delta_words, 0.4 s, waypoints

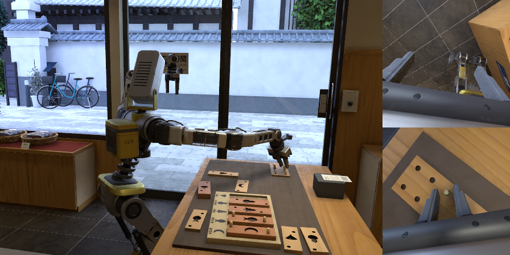R 496 517 1698, 40 85 34, 65 0 -76, 26. L -121 183 2176, 0 100 0, 55 0 -83, 110. Base. Camera 1403, 0 19 98, 100 -2 0

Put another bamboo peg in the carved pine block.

R down 4 near 1 tipaway 0 B500500500
